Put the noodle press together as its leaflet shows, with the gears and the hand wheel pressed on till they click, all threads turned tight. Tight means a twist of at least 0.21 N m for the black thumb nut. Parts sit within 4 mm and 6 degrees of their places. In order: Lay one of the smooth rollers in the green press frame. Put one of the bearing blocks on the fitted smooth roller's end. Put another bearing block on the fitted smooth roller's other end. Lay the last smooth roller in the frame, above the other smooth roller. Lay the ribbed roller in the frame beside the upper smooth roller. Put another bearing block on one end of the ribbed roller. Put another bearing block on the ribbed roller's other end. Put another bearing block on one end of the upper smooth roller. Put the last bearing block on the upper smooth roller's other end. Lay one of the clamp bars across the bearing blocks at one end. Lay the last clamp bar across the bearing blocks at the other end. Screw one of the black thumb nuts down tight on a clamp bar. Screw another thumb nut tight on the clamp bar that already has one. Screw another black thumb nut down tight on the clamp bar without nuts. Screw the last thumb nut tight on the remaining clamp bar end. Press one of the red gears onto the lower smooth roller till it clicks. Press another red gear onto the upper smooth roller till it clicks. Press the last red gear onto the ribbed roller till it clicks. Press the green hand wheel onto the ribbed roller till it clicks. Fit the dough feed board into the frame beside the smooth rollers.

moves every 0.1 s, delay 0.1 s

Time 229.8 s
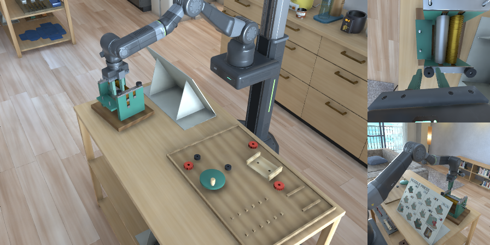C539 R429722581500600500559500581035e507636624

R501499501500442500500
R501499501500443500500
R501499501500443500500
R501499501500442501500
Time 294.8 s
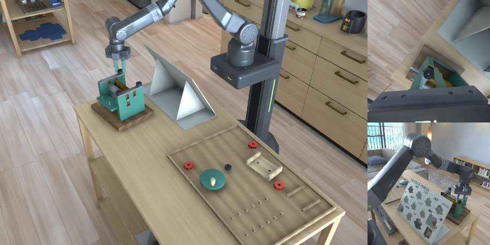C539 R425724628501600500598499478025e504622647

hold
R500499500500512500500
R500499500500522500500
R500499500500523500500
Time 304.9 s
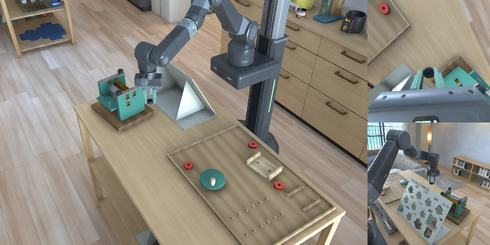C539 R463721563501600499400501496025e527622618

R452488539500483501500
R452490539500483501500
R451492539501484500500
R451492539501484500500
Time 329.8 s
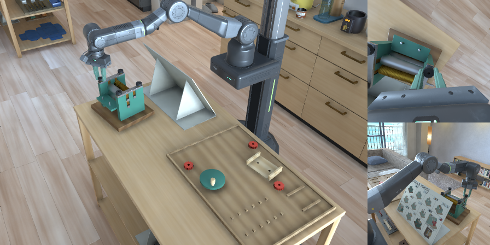C539 R404724609500600501411500546025e491648636

R500500501500559500500
R500500501500558501500
R500500501500558501500
R500500501500559500500
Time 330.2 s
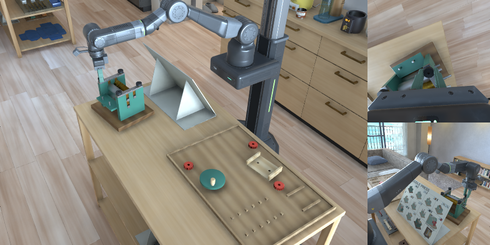C539 R404724609501600500479500598025e491648636

R500500501500559500500
R500500501500558500500
R500500502500558500500
R500500502500559500500
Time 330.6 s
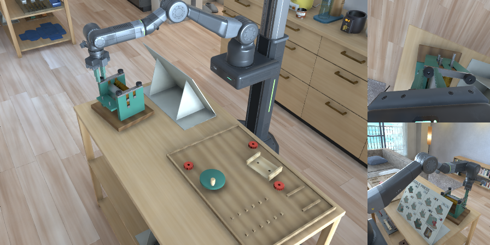C539 R404724609501600500553500585025e491648636

R500500502500559500500
R500500502500558500500
R500500502500558500500
R501500502500559500500
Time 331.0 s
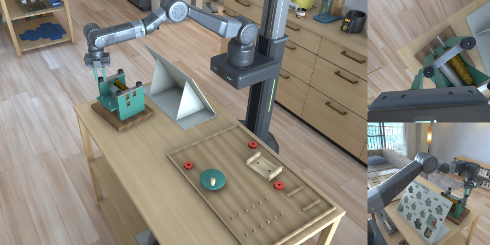C539 R404724608500600499600500502025e491647636

R501500502500557500500
R501500502500545500500
R501500502500531500510
R501500502500516500500
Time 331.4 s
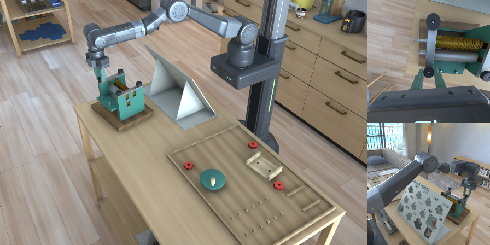C539 R404724609499600500575500433025e491647636

hold
R501500502500501499500
hold
hold
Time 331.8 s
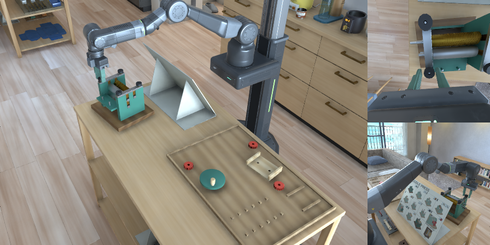C539 R404724609500600500568500426035e491647636

R502498500500495501500
R502499500500475501500
R501499500500454500500
R501500500500444500500
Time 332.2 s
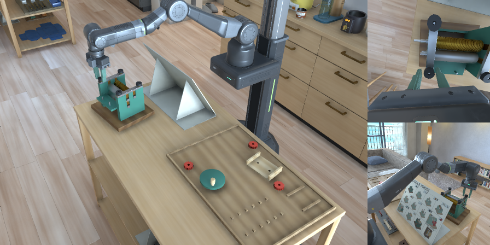C539 R404724609500600500584500446035e491647637

R501499501500442500500
R502498501500442500500
R501499500500443500500
R501500500500443500500
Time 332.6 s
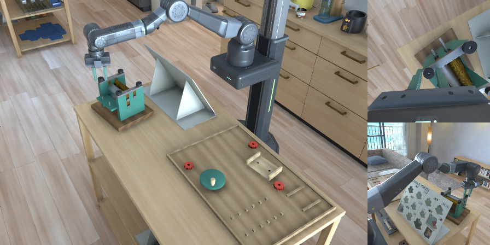C539 R404724609500600500595500530035e491647637

R501500500500442500500
R501499501500442500500
R501499501500442500500
R501499500500442500500
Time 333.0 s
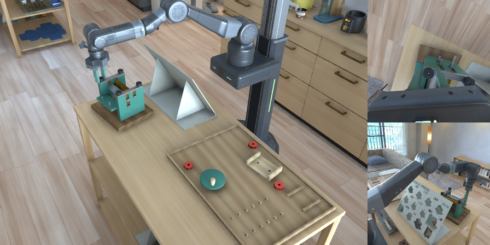C539 R404724609500600500539500592035e491648637

R501499500501442500500
R501499500501442500500
R502499500500442500500
R502499501500442500500
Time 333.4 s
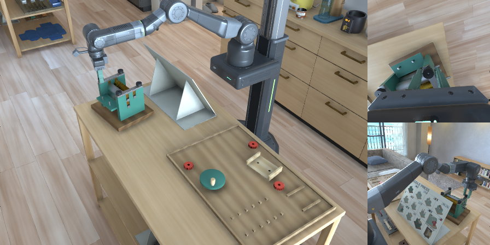C539 R404724609501600501454500589035e491648636

R501499501500443500500
R501499500500443500500
R501499500500442500500
R501498500500442500500
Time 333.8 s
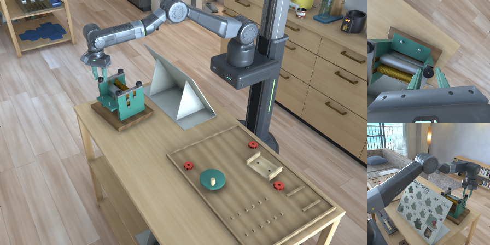C539 R404724609501600501405500532035e491648636

R501499500500442500500
R501499500500442500500
R501499501500442500500
R501499501500442501500
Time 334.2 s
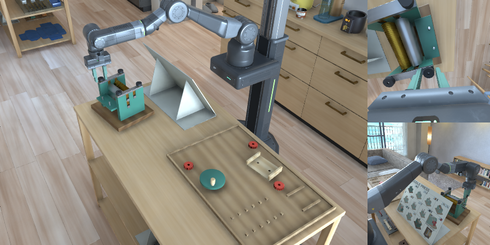C539 R404724609500600501421501439035e491648636

R501499500499444501500
R501499500500453500500
R501500501500465500482
R501500500500480500500
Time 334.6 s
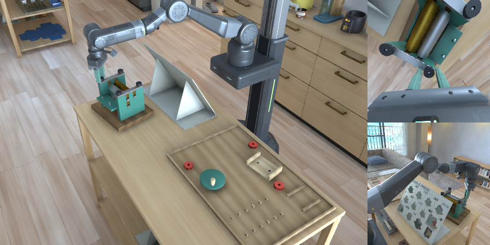C539 R404724609500600500485500401035e491647636

hold
hold
hold
hold
hold
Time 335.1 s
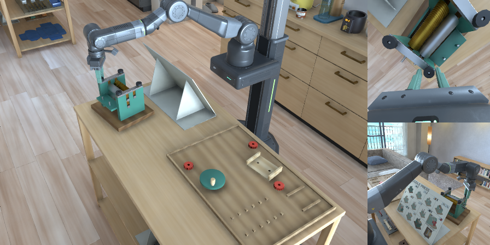C539 R404724609500600500496500400035e491647636

hold
hold
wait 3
R502499501500524500500
R502499501500548500500
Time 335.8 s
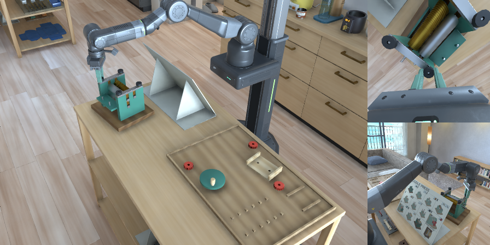C539 R404724609499600500496500400025e491647636

R502499501500556500500
R502499501500557500500
R502499501500557500500
R501499501500557500500
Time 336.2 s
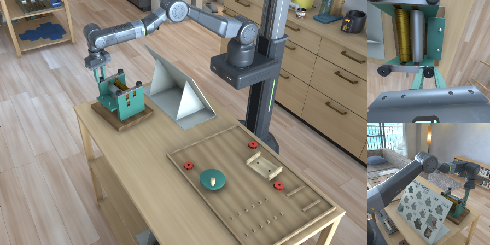C539 R404724609499600500427500432025e491647636

R501499501500557500500
R501499500500557500500
R501499500500557500500
R501499500499557500500
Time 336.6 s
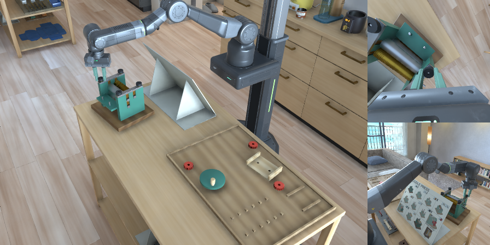C539 R404724609500600501401500511025e491648636

R500499500499557500500
R500499501499557500500
R500499501500557500500
R500499501500558500500
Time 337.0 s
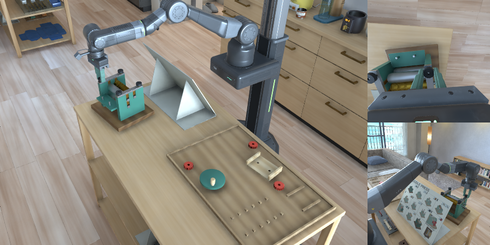C539 R404724609501600501443500582025e491648636

R500499501500558501500
R500499501500557501500
R500499501500557501500
R500499501500557501500
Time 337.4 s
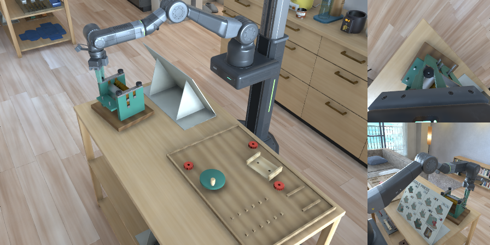C539 R404724609501600500526500597025e491648636

R500499502500557501500
R500499502500556501500
R500499502500547501500
R500499502500537501500
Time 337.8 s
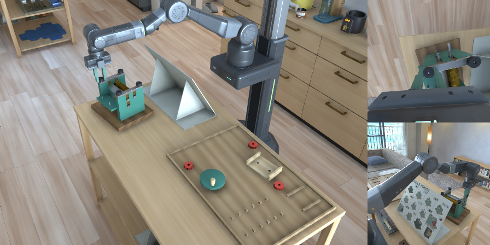C539 R404724608501600500590499544025e491648636

R500499502500534501500
R500499502500532501500
R501499502500527500500
R501499501500520500500
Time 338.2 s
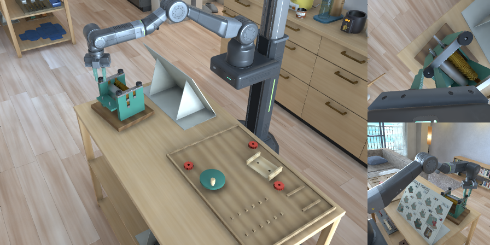C539 R404724609500600499600500495026e491647636

R501499501500511500500
hold
hold
R500499500500501501510
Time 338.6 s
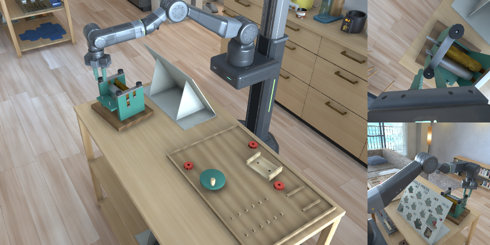C539 R404724609500600499597499478026e491647637

R500499500500501501509
hold
hold
hold
hold
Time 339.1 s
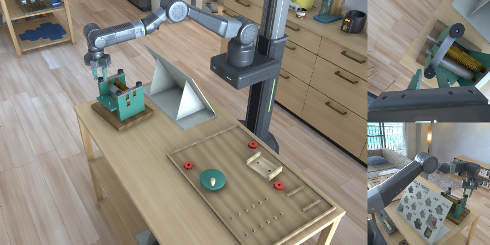C539 R404724609500600500597500477035e491647637

R503487500
R507476497500498500500
R520470488501492500500
R534473479502485499500
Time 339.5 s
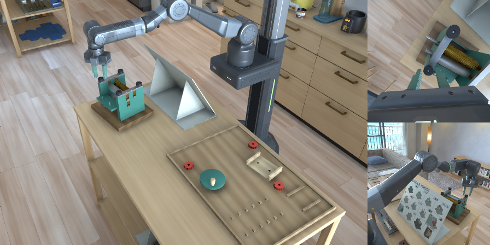C539 R405719608500600499598500478035e492644637

R544482471502480500500
R549493468502478500521
R553501467503476500500
R554505466503475500500
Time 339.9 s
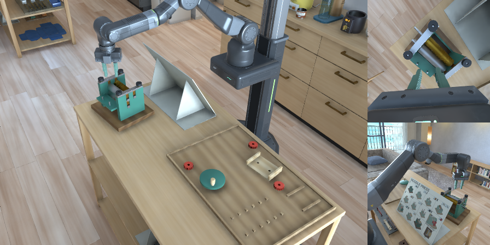C539 R422712597499600502600500505035e505631632

R554507466502475500500
R553508466502475501500
R553508466502475501500
R553508466502475501500
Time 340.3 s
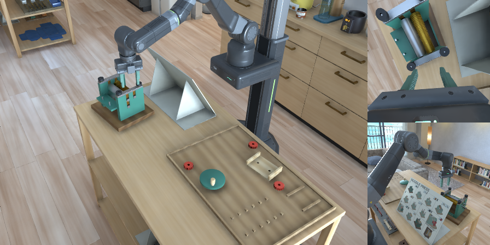C539 R442714584497600505593500538057e519622626

R553509467502474502500
R553509466501474502500
R553509466501474502500
R553509466501473503500
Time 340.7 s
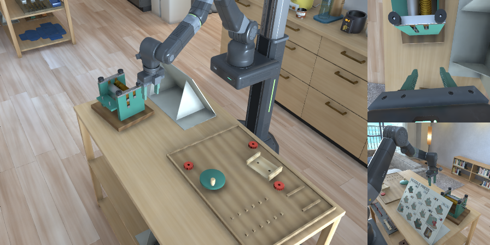C539 R469719567492599507567501574056e533617619

R553509466501472503500
R553510467501472503500
R552510467501472503500
R552510467501472503500
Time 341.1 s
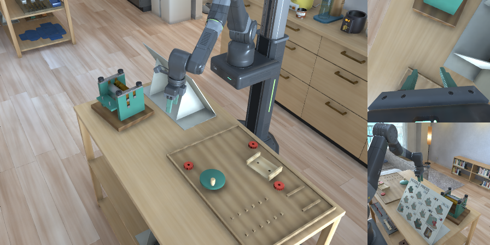C539 R492724552485599504531501595056e547616613

R553511466500472503500
R553511466500471504500
R553510466499471504500
R554511466499470503500
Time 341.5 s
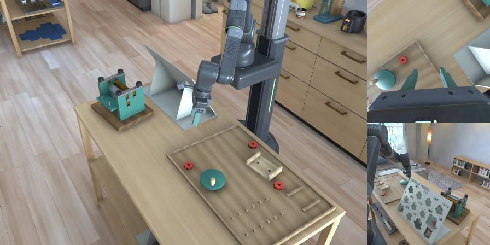C539 R515729536479598497488500599056e560618606

R554512467498470503500
R554511466498470504500
R554511466497469504500
R554512466497469503500
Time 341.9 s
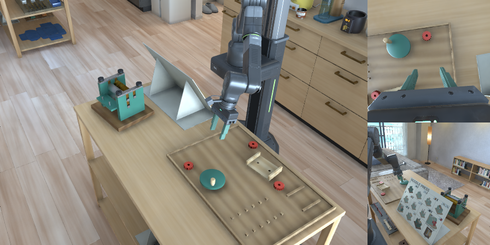C539 R536734523477596487450500587056e572622601

R554512467496469503500
R555512467496469503500
R555512468496469502500
R554512467495469501500
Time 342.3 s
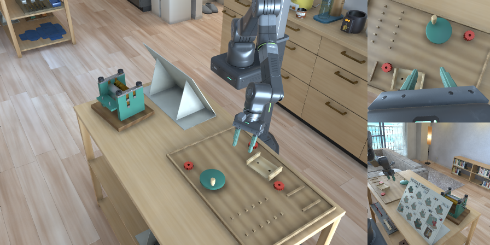C539 R563740506483594471413499550056e584628595

R551512469495470500500
R548512472495472500500
R539510477496478500500
R528509483497484499500
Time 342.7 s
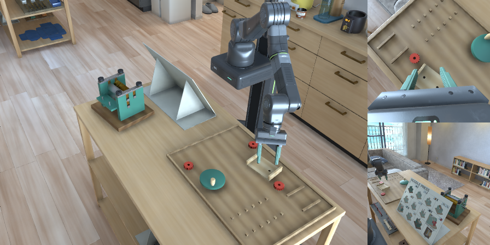C539 R585746492497592460400499506056e592637590

R516507489498491499500
R507506494499496500500
R502503497
R500501500500499499500
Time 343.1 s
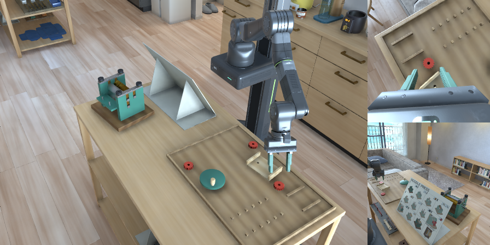C539 R594750487504591458400499490056e595643587

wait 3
R500499501
hold
R499499502
hold
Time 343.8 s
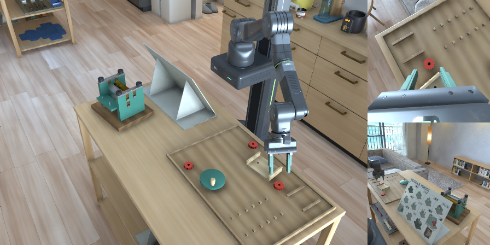C539 R594750486505591458401500489056e594644587

hold
hold
R500509497
R500519492
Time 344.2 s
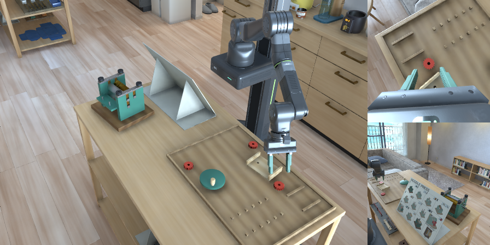C539 R594750486505591458401500489056e594644587

R500523490
R500521490
R500517493
R500511496
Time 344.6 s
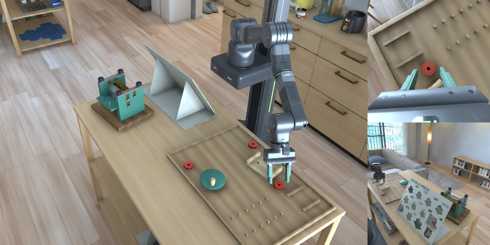C539 R594760482505591458401500489056e595653583

R500504498499501500500
hold
hold
R500499501500500500465
hold
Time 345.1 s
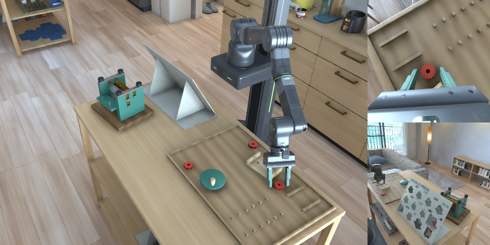C539 R594763481504591458400500490056e595656582

hold
hold
hold
hold
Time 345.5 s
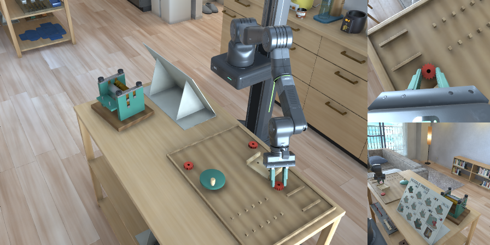C539 R594763481504591458400500490034e595656582

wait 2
R499486502
R496473502
R484465505501502499500
R469465509503504498500
R454473513504505497500
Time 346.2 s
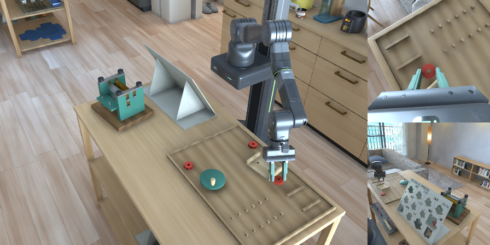C539 R591754481504591458400501491034e593650584

R443486515505507496500
R438494515506510494500
R438495515507511492500
R438495515508512491500
